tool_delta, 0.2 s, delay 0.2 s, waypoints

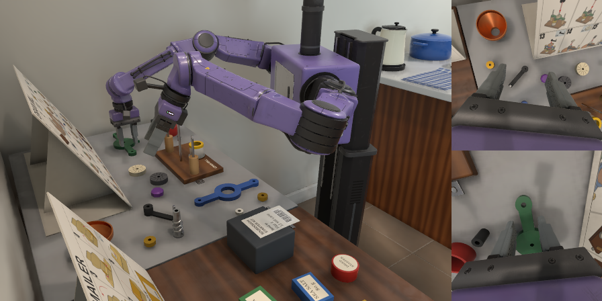R -367 572 1259, 0 100 0, -86 0 -52, 40. L -195 397 861, -50 86 -8, -16 0 99, 72. Base. Camera 613, -1 44 90, 100 2 0

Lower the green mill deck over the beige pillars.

R499501527500501499500 L500500500500500500500 B500500500
